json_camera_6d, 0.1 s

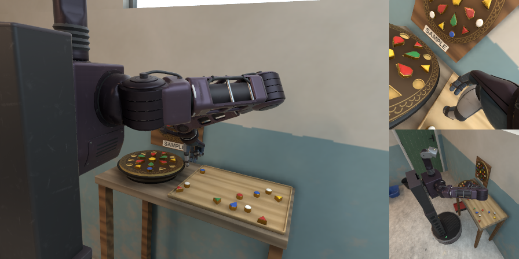R -16 119 890, -7 96 26, 41 -21 89, 32, tips 12 17 104, 20 62 105, 5 62 105, -8 34 55, -18 32 49. Base. Camera 422, 7 -97 -25
{"arm": {"position": [-0.016, 0.119, 0.890], "rotation": [-0.909, -0.165, 0.384, 0.412, -0.206, 0.888], "gripper": 0.032, "thumb": [0.012, 0.017, 0.104], "index": [0.020, 0.062, 0.105], "middle": [0.005, 0.062, 0.105], "ring": [-0.008, 0.034, 0.055], "little": [-0.018, 0.032, 0.049]}, "base": [0.000, 0.000, 0.000]}

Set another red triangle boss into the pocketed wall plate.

{"arm": {"position": [0.027, 0.137, 0.846], "rotation": [-0.910, -0.166, 0.380, 0.409, -0.202, 0.890], "gripper": 0.032, "thumb": [0.012, 0.017, 0.104], "index": [0.020, 0.062, 0.105], "middle": [0.005, 0.061, 0.105], "ring": [-0.008, 0.034, 0.055], "little": [-0.018, 0.033, 0.050]}, "base": [0.000, 0.000, 0.000]}
